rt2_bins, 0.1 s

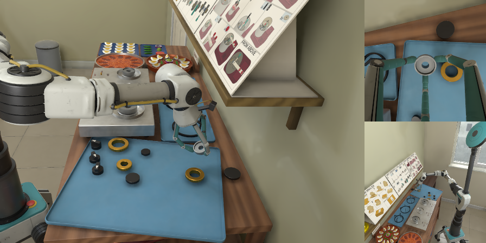R 501 -658 77, 42 -9 -90, -88 -30 -38, 45, tips 0 -29 198, 26 15 199, -24 14 199. Base. Camera -122 -1160 665, 61 59 -53, 72 -69 8

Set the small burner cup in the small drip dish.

0 129 135 130 128 128 128 211 128 128 128 128 128 128 128 128 128 128 128 128
